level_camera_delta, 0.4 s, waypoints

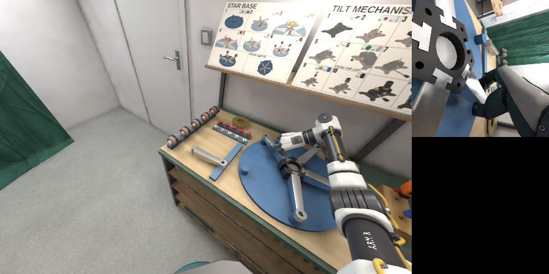R 371 529 505, -19 83 53, -96 -4 -28, 25, tips 11 27 124, 24 66 125, 7 67 125, -10 43 56, -22 42 51. Base. Head -13 35. Camera 608, 2 67 74, 100 -2 0

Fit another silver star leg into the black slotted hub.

R502500501501501500485t506530489i497483494m499487495r500499500l500500500
